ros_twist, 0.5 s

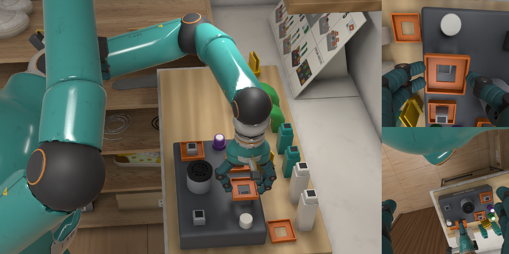R 216 44 401, 0 0 -100, 0 100 0, 126, tips 0 -75 146, 12 74 147, -12 74 147. L 506 113 122, 1 -1 -100, -98 -21 -1, 51, tips 0 35 145, 12 -33 146, -12 -33 146. Base. Camera 495 -622 1030, -10 70 -71, 99 14 0

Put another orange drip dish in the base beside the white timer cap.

right_twist: {linear: {x: 0.000, y: 0.000, z: 0.000}, angular: {x: 0.00, y: 0.00, z: 0.00}}
right_gripper: {position: 0.126}
right_thumb: {thumb_x: 0.000, thumb_y: 0.000, thumb_z: 0.000}
right_index: {index_x: 0.000, index_y: 0.000, index_z: 0.000}
right_middle: {middle_x: 0.000, middle_y: 0.000, middle_z: 0.000}
left_twist: {linear: {x: 0.007, y: -0.004, z: -0.022}, angular: {x: 0.00, y: -0.03, z: 0.00}}
left_gripper: {position: 0.036}
left_thumb: {thumb_x: 0.000, thumb_y: 0.000, thumb_z: 0.000}
left_index: {index_x: 0.000, index_y: 0.000, index_z: 0.000}
left_middle: {middle_x: 0.000, middle_y: 0.000, middle_z: 0.000}
cmd_vel: {linear: {x: 0.000, y: 0.000}, angular: {z: 0.000}}
